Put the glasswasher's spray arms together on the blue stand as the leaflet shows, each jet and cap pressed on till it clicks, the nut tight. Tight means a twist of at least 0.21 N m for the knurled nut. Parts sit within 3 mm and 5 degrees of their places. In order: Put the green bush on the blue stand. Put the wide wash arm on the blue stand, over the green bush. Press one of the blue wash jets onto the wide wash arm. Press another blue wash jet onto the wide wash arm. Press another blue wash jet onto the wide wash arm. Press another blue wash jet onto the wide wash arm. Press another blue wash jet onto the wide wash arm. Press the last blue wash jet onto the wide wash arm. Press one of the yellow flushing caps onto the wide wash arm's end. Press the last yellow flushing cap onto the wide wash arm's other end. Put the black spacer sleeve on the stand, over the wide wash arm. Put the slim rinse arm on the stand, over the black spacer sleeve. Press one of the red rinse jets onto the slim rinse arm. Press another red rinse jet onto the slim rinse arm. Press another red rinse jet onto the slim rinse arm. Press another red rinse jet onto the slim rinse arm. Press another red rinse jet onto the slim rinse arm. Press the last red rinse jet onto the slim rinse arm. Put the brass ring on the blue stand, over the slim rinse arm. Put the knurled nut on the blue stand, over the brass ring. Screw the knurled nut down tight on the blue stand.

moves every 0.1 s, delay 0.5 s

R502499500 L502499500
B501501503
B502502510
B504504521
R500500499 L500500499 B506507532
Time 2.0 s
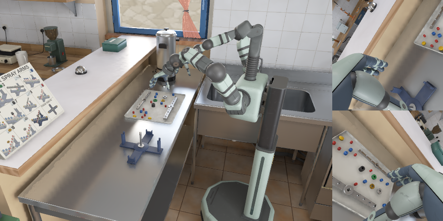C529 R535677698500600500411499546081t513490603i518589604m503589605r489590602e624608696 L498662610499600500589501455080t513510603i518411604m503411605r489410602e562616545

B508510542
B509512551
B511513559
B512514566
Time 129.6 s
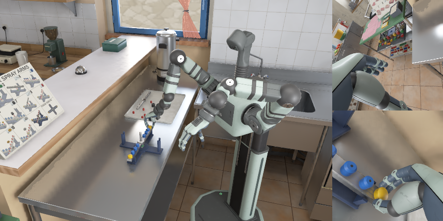C529 R480735621499600500411499546021t513522605i521555606m505556605r492536547e522623618 L530662476499600500591501542080t513510603i518411604m503411605r489410602e620616486

R501498500r500500503
R501492501
R499487502500500501500
R491489507
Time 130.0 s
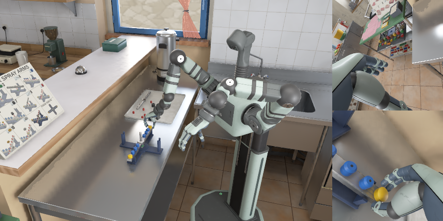C529 R480735621499600500411499546032t512517605i520562606m505562605r492534552e522623618 L530662476499600500591501542080t513510603i518411604m503411605r489410602e620616486

R483494510
R486500508
R494505504
R500507500
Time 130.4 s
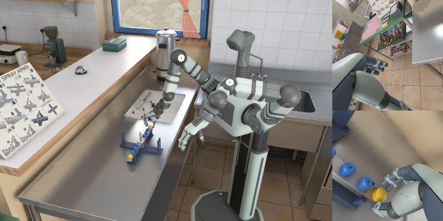C529 R480733621499600500411499546032t512517605i520562606m505562605r492534555e523622619 L529662476499600500591501542080t513510603i518411604m503411605r489410602e620616486

R502507500e493507499
Re494507500
R501507501t501500500
hold
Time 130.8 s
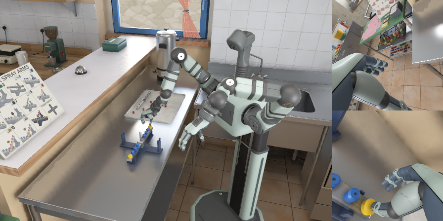C529 R475731624498600500411498546032t512517605i520562606m505562605r492534555e524621623 L530662476499600500591501542080t513510603i518411604m503411605r489410602e620616486

hold
R501501501t502500501
R501496503
R501492509t502499501
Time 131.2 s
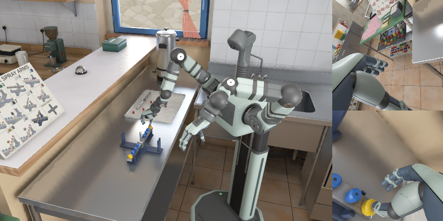C529 R475732623498600500411498546031t512518604i520562606m505562605r492534555e522622623 L530662475499600500591501542080t513510603i518411604m503411605r489410602e620616485

R503489516t501498500i500501500m500501500
R504489527t500498500m500502500
R504491538t499498500
R504494547
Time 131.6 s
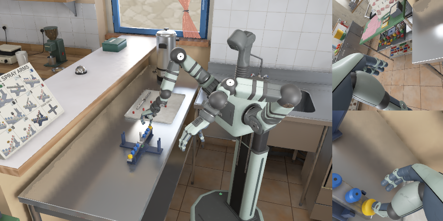C529 R475732623498600500411499546031t512518604i520562606m505562605r492534555e523622624 L530663476499600500591501542080t513510603i518411604m503411605r489410602e620616485

R504496552
R504498554
R505500554e515502539
R506500554500500500500e511500522
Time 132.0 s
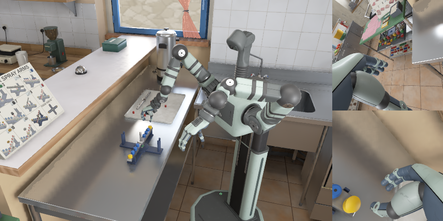C529 R475728632498600500411498546034t513516605i520562606m505563606r492534555e526618630 L530662475499600500591501542080t513510603i518411604m503411605r489410602e620616486

R505500554e505499507
R504500554500500500500e498502501
R505502554e493506501
R505503555e487511502
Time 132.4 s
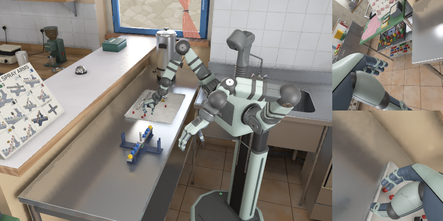C529 R477727654498600500411498546035t513515605i520563606m505563606r492534555e531617648 L529662476499600500591501542080t513510603i518411604m503411605r489410602e620616486

R505504556e483516504
R505505555e486519512
R505505551e494519523
R505506545
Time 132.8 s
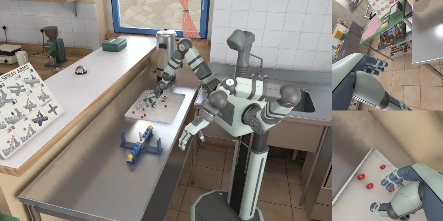C529 R479727679498600500411498546035t513515605i520563606m505563606r492534555e533618655 L530662476499600500591501542080t513510603i518411604m503411605r489410602e620616486

R504507538
R503509527
R502509518
R502505509
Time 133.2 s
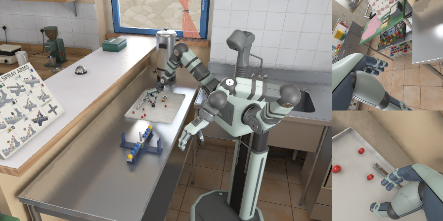C529 R481729702499600500411499545035t513515605i520563606m505563606r492534555e529625660 L529662476499600500591501542080t513510603i518411604m503411605r489410602e620616486

hold
hold
R501499499
R501501499
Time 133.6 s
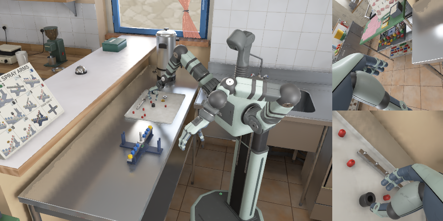C529 R483733715499600500411499545035t513515605i520563606m505563606r492534555e529632669 L530662476499600500591501542080t513510603i518411604m503411605r489410602e620616486

R500509498500500499500
R499517497
R499519497
R501517498t500503500i500497500m500498500
R502514499t500506500i500493500m500494500
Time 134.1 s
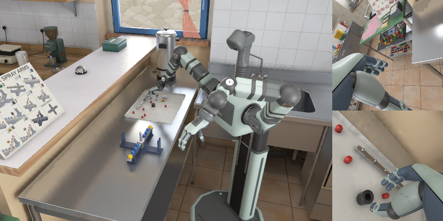C529 R483734716498600501411498545035t513515605i520563606m505563606r492534555e529632670 L530662476499600500591501542080t513510603i518411604m503411605r489410602e620616486

R502511500t500506500
Rt500506500i500493500m500494500
Rt500505500i500493500m500494500
Rt500501500i500498500m500494500
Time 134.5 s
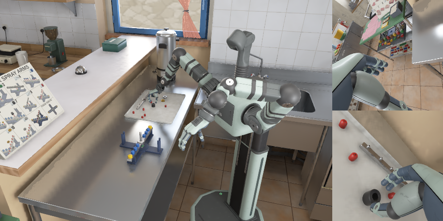C529 R482741715500600500411500545035t513515605i520563606m505563606r492534555e527637672 L529662476499600500591501542080t513510603i518411604m503411605r489410602e620616486

Rt500505499i500496499m500498499
Rt501511497i499495498m500497498r500500498
Rt501516495i499493497m500496497
Rt501512497i499495498m500496498r500500497
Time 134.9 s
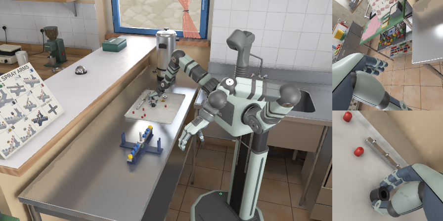C529 R482745715500600500411499545024t513521605i520556606m505558606r492534555e526639673 L529662476499600500591501542080t513510603i518411604m503411605r489410602e620616486

Ri499494498
R502499499r500500498
Rr500500498
R502498499
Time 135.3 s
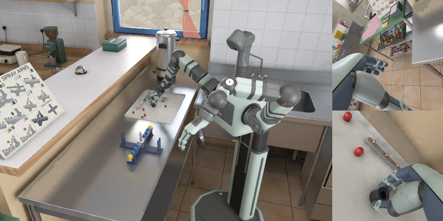C529 R482744715500600501411499545022t513521605i520554606m505556606r492534555e526639673 L529662476499600500591501542080t513510603i518411604m503411605r489410602e620616486

Rr500500498
hold
Rr500500498
R501494498
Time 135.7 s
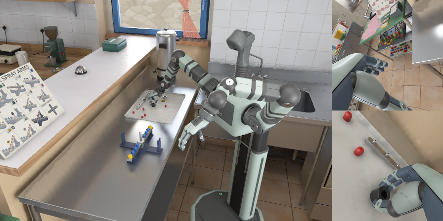C529 R482745714500600500411499545021t512522604i520555605m505556605r492534552e526639673 L529662476499600500591501542080t513510603i518411604m503411605r489410602e620616486

R500486496
R500478489r500501499
R499472480
R498469469
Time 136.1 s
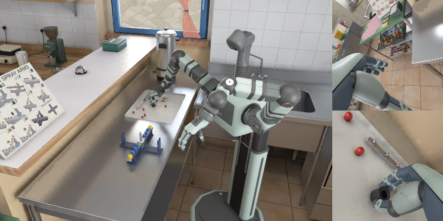C529 R482744714500600501411499545021t512522605i520555605m505556605r492534550e526639673 L529662476499600500591501542080t513510603i518411604m503411605r489410602e620616486

R498470460
R497473453t502511497m500495498r499501499
R496477451
R496480450500500499500
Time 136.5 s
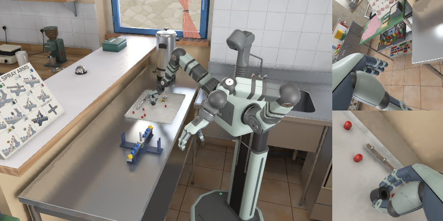C529 R482738711499600501411499545021t512522605i520555605m505556605r492534548e527635670 L529662476499600500591501542080t513510603i518411604m503411605r489410602e620616486

R496481449
R497483449
R497485448500500500500
R496486447
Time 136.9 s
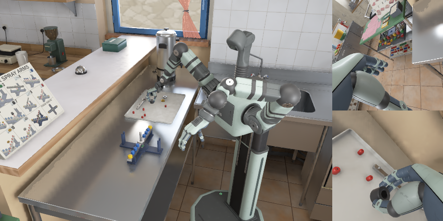C529 R480725692499600501411499546021t513522604i520555605m505556605r491535547e529621652 L529662476499600500591501542080t513510603i518411604m503411605r489410602e620616486

R495487448
R496488448
R496489447i499493498
R496490447t501513497i499492498m500495498
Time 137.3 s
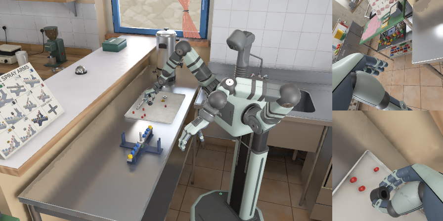C529 R478719673500600501411500546021t513522604i520555605m505556605r491536547e531615638 L529662476499600500591501542080t513510603i518411604m503411605r489410602e620616486

R495490447
R495491447500500500500m500494498
R495493448t501515496i498491498e514501481
R494493447e509497495
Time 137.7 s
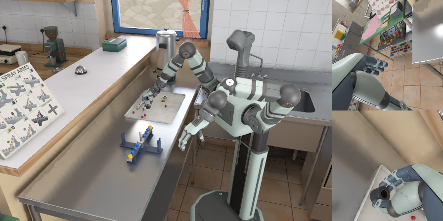C529 R475714647500600500411499546021t513522604i520555605m505556605r491536547e537612614 L530662476499600500591501542080t513510603i518411604m503411605r489410602e620616486

R495493448e504498500
R495495448e500501497
R495497448e494505497
R495498451e491507495
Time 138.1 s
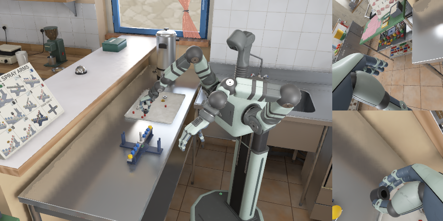C529 R472710627500600501411499546020t513522605i521554606m505556605r491536547e543613602 L530662476499600500591501542080t513510603i518411604m503411605r489410602e620616486

R496500458e489508494
R497502468e490509493
R498505477e492510491
R500505486e495508492
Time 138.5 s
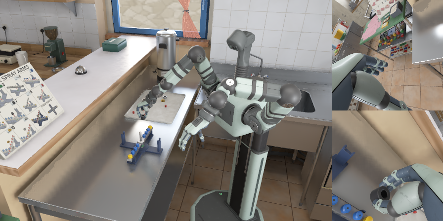C529 R470708605500600500411500546020t513522604i520554606m505556605r491536547e546612600 L530662476499600500591501542080t513510603i518411604m503411605r489410602e620616486

hold
R500500500
hold
hold
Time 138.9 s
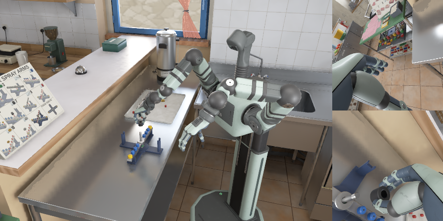C529 R468709588500600500411500546020t513522604i520554606m505556605r491536547e542615598 L530663475499600500591501542080t513510603i518411604m503411605r489410602e620616486

hold
hold
R500500503
hold
hold
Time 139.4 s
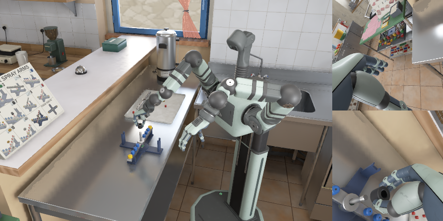C529 R467710585500600500411500546020t512522604i520554606m505556605r491536547e541617596 L530662476499600500591501542080t513510603i518411604m503411605r489410602e620616486

R501500502
hold
R501500501
R501503497500500501500
R501508493t503515496i498491497e493507496
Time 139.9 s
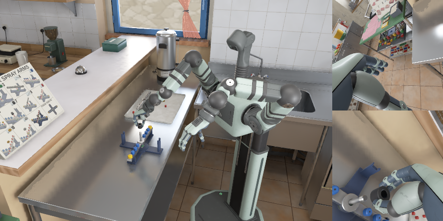C529 R467710586500600500411500546020t512522604i520554606m505556605r491536547e541617596 L530662476499600500591501542080t513510603i518411604m503411605r489410602e620616486

R501511494e489507499
R501511498e488507502
R500509501
R501508502
R501507502
R501507501
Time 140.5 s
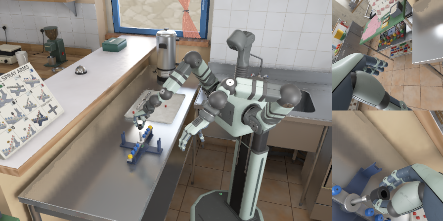C529 R467712584499600500411499546020t513522604i520554606m505556605r491536547e540618595 L530662476499600500591501542080t513510603i518411604m503411605r489410602e620616486

hold
hold
hold
R501505502
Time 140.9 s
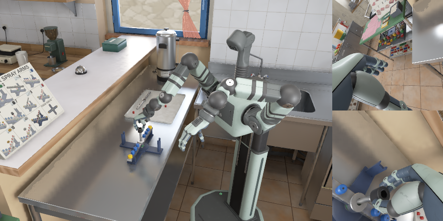C529 R467716583499600500411499546020t514522605i520554606m505556605r491536547e536621595 L530662476499600500591501542080t513510603i518411604m503411605r489410602e620616486

R501511502
R501518501t501515496m500495499
R500521501
R500519501
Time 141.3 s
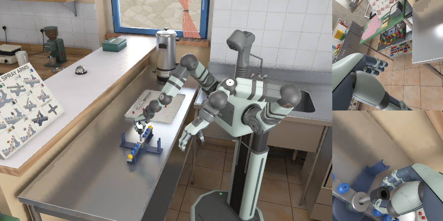C529 R467718583499600500411499546020t514522605i520554606m505556605r491536547e536621595 L530662475499600500591501542080t513510603i518411604m503411605r489410602e620616486

R500516501
R501511501
R501508502
R501505502
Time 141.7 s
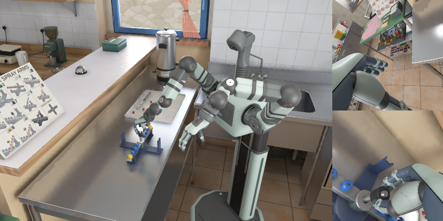C529 R468724583499600500411499546020t513522605i520554606m505556605r491536547e534624594 L530662476499600500591501542080t513510603i518411604m503411605r489410602e620616486

R501504501
hold
hold
hold
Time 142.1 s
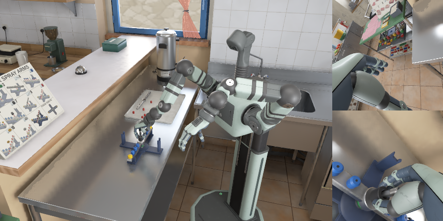C529 R467730583499600500411499546020t513522605i520554606m505556605r491536547e530628592 L530662475499600500591501542080t513510603i518411604m503411605r489410602e620616486

hold
hold
Rt500507498i499495499m500497499
Rt500499500i500499500m500499500
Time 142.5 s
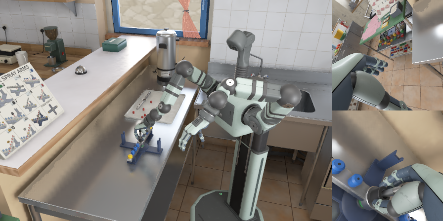C529 R467731583499600500411499546020t513522605i520554606m505556605r491536547e530629591 L530662475499600500591501542080t513510603i518411604m503411605r489410602e620616486

Ri500501500m500501500
hold
Rt501500500i500501500m500502500
Rt500499500i500502500m500502500
Rt500495500i500506500m500505500
Rt500494500i500509500m500506500r500499504
Rt500496500i500506500m500504500r501498505
Rt500499500r501498506
Rr500499505
Ri500499500
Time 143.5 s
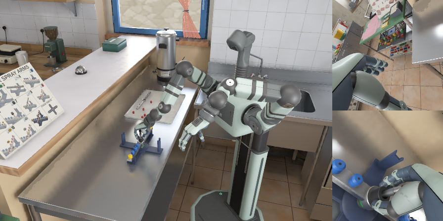C529 R468731583499600500411499546025t513520605i520557606m505558606r491536547e530629591 L530662475499600500591501542080t513510603i518411604m503411605r489410602e620616486

R500495502m501500500
R501486503
R503481512t500498500i500502500m500502500
R506483527
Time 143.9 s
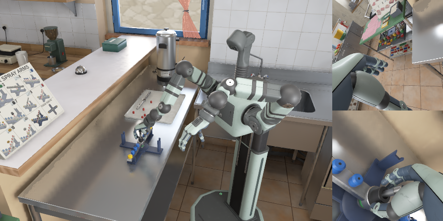C529 R468731583499600500411499546036t513515605i520564606m505563606r492534552e530629591 L530662475499600500591501542080t513510603i518411604m503411605r489410602e620616486

R508488541500499500500
R509490550499498500500
R509492555t500499500
R509493555500499500500
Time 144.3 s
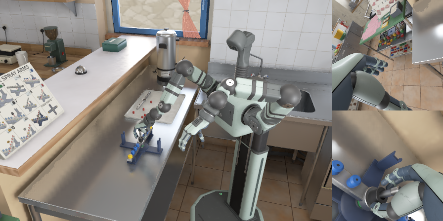C529 R468728584499600500411499546035t513516605i520563606m506563606r491534555e532626593 L530662475499600500591501542080t513510603i518411604m503411605r489410602e620616486

R508494555500498500500
R507495555500498500500
R506496556500498500500
R504496556
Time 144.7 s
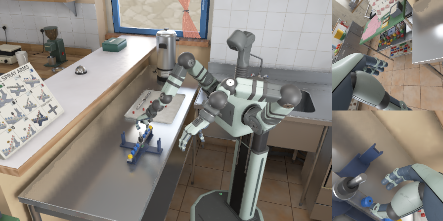C529 R470723598499600500410499544038t513514605i520565606m505565606r491534555e533619602 L530662475499600500591501542080t513510603i518411604m503411605r489410602e620616486

R503496556500499500500
R502497556500498500500
R502498555e506501537
R501499556500498500500e503501521
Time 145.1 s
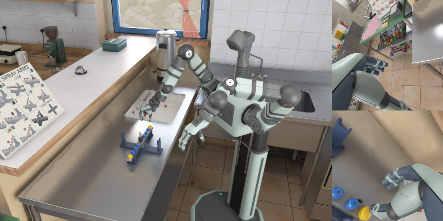C529 R474721621499600500409499542039t513513605i520565606m505565606r491534555e533614619 L530662476499600500591501542080t513510603i518411604m503411605r489410602e620616486

R499499556e498503510
R498499555500499500500e492507506
R497500555500499500500e487511505
R496500556500498500500e482515507
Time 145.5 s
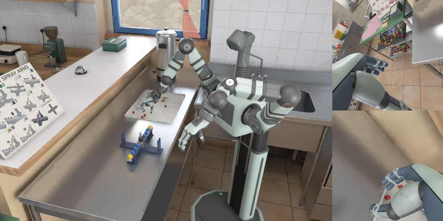C529 R475720645499600500408499540039t513513605i520565606m505565606r491534555e536612639 L530662476499600500591501542080t513510603i518411604m503411605r489410602e620616486

R495501556e483518515
R494502556500499501500e489519527
R493503556500499501500
R493504555500498501500
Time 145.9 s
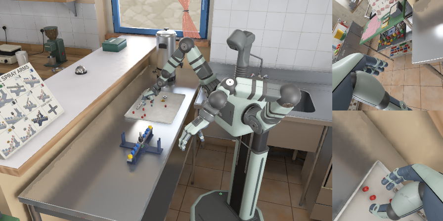C529 R475719671499600500407499538039t513513605i520565606m505565606r491534555e534615646 L530662476499600500591501542080t513510603i518411604m503411605r489410602e620616486

R491505555
R490507553500499500500
R489510553500499500500
R489512551500498501500
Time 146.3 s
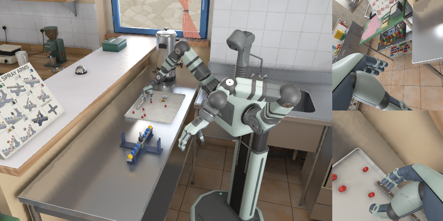C529 R473720695499600500407499536039t513513605i520565606m505565606r491534555e529622656 L529662476499600500591501542080t513510603i518411604m503411605r489410602e620616486

R489514546
R490517538
R494518527501499501500
R497517516
